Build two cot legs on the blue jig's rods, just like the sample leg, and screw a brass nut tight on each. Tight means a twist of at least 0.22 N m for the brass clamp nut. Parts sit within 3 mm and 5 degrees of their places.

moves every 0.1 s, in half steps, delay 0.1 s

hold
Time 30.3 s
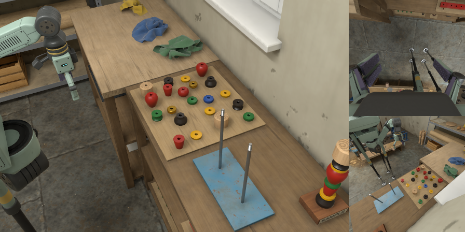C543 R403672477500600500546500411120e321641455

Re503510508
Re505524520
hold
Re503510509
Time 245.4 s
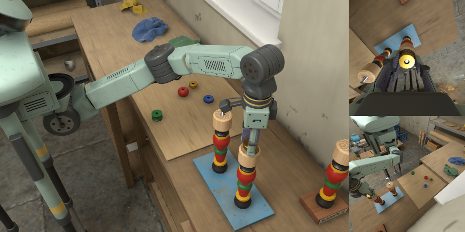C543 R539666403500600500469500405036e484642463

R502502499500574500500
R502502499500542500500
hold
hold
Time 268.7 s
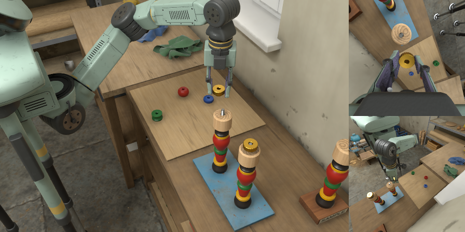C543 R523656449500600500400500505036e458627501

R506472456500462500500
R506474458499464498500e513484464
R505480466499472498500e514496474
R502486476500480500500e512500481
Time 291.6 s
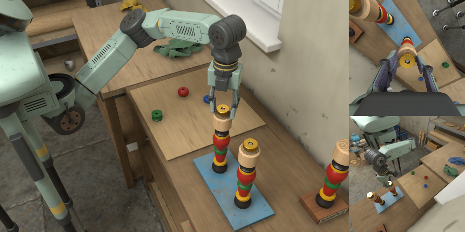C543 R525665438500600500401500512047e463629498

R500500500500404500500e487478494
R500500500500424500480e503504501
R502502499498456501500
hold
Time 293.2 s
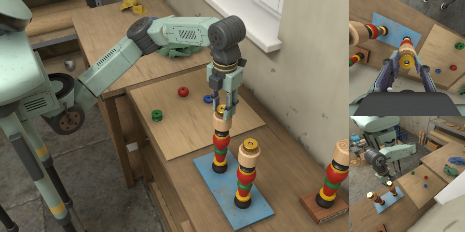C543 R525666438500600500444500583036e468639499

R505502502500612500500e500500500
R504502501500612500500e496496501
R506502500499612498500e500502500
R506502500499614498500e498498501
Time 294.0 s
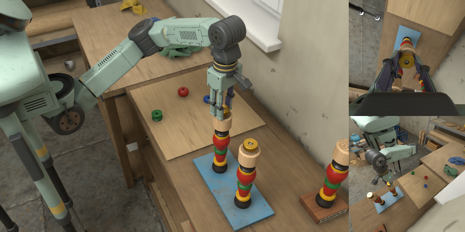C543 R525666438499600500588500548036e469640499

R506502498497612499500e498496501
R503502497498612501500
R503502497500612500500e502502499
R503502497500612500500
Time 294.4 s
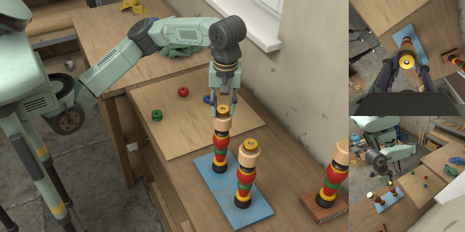C543 R525666438500600500597500477036e469640499

R503502497500614500500e499498498
R503502497498612501500e497494499
R501502497498614501500e500500500
R501502497500614500500e498498501
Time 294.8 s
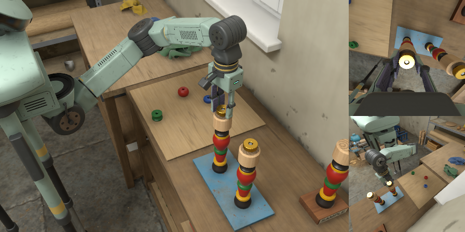C543 R525666438499600500540500409036e469640499

R501502497499614498500
R499502498499612498500
R499502498500594500500
R500502500500576500500
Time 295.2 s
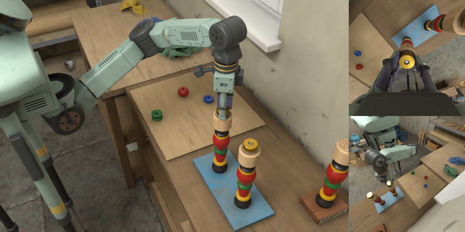C543 R525666438500600500469500405036e470641499

R500502500500544500500
hold
hold
hold
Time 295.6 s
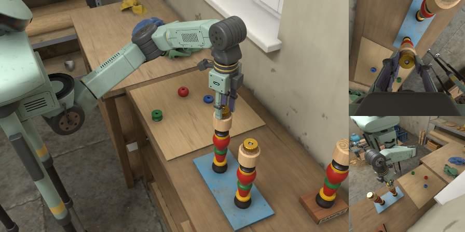C543 R525666438500600500438500422036e471644498

R500500500500500500510
R500498500500494500500
R500498500500466500500
R500500500500434500500
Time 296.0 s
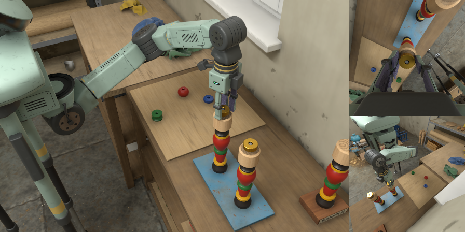C543 R525666438500600500439500421044e471644498

R502500499500410500500
R501500502500396500500
R501498502500388500500e480466503
R500500500500388500500
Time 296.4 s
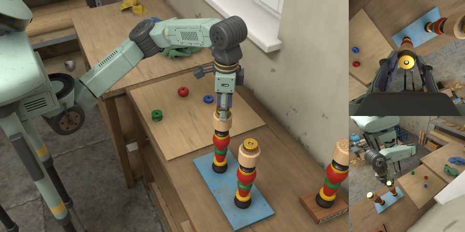C543 R525666438500600500496500400046e469640498

R500500500499390498500
R500500500499388498500
R500498500498388501500
R500498500498388501500e493488498
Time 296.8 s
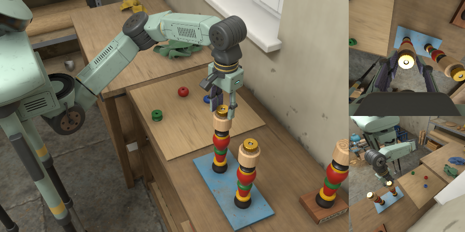C543 R525666438500600500570500429046e465633498

R500500500500388500500
R500502500500388500500e501502502
R498500501500388500500e501502502
R501500502500390500500e503506501
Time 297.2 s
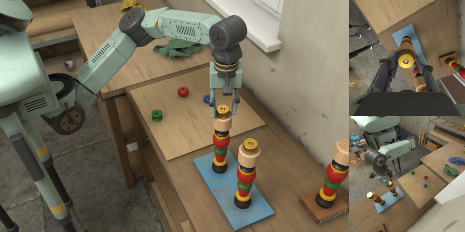C543 R525666438500600500599500515046e463631498

R501500502500390500500
R500500500500390500500e503504501
R498500501500402500500
R500502500500416500475
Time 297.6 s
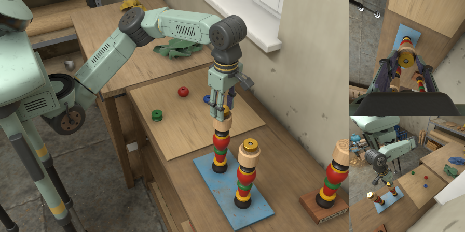C543 R525666438500600500557500582046e463630498

R500500500500452500500
hold
R500502500
R500502500500506500500
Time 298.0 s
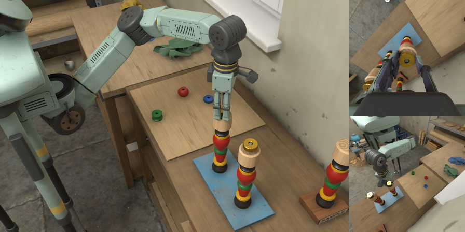C543 R525666438500600500530500595037e462629498

R500502500500534500500
R500502500500568500500
R501502502500594500500
R501502502500606500500
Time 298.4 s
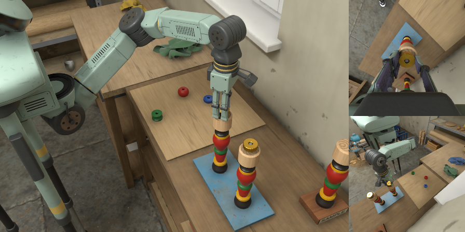C543 R525666438500600500553500584037e463631498

R501502502500610500500
R503502501500610500500
R503502501500612500500
R503502501500610500500e512520498
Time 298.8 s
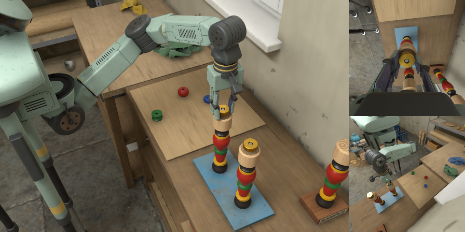C543 R525666437500600500598500520036e467637499

R505502502500602500500e504506499
R505502502500590500500
R505502502500576500500
R504502501501570497500e496492499
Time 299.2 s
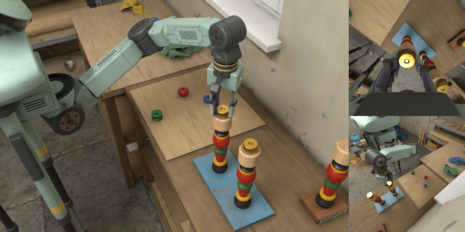C543 R525666438499600499582500443036e469641499

R504502501501568497500
R504502501499572498500
R504502501500574500500e504508501
R504502499500574500500e496488499
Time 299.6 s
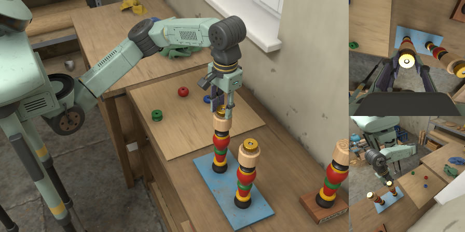C543 R525666438499600500546500411037e469641499

R504502499499572498500
R504502499499566496500
R502502499499542498500
hold
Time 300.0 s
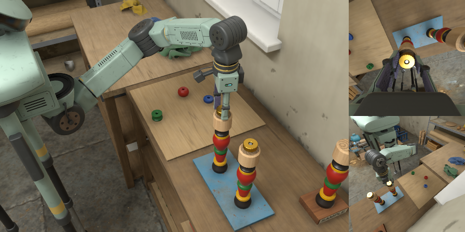C543 R525666438499600500504500400037e469640499

hold
R504500499500504500510
hold
hold
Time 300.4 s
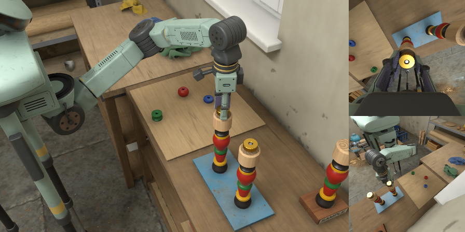C543 R525666438499600500497500400038e469641498

hold
hold
hold
R500486500
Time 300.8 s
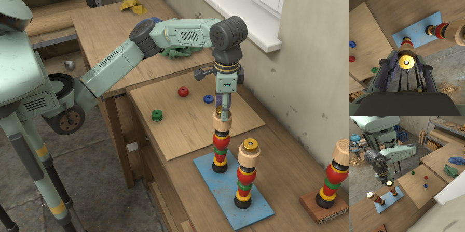C543 R525666438500600500497500400047e469641498

R497470499
R483458493
R466458488500500500510
R441470478
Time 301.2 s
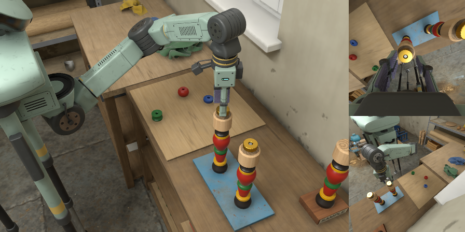C543 R522658436500600500496500400047e468637497

R419484469e476480517
R407494465
R405494463
R408494462
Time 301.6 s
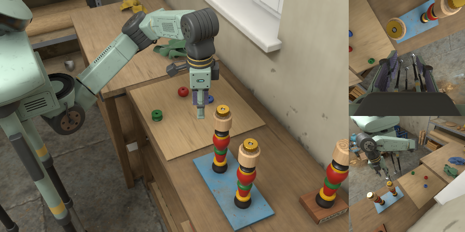C543 R506656430501600500497500400048e464634500

R414494466
R435496476
R456498484
R480500492
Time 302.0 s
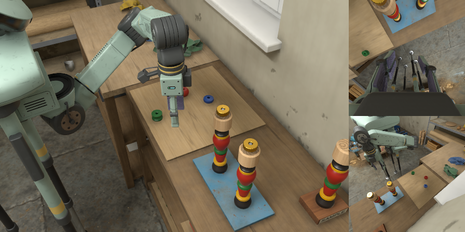C543 R490655423501600500497501400057e462631501

hold
R499500498
hold
hold
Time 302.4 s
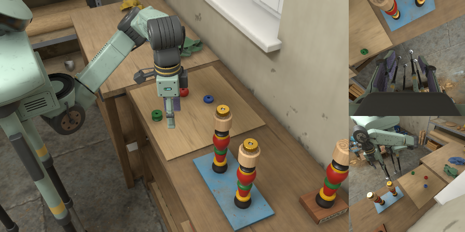C543 R488655422500600500497500400057e461630501

hold
hold
hold
hold
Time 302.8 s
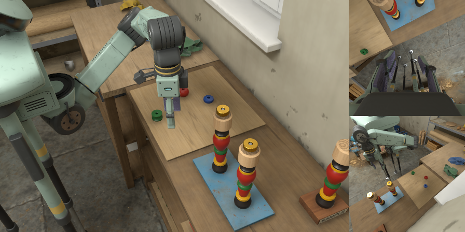C543 R488655422500600500497500400057e461630500

done
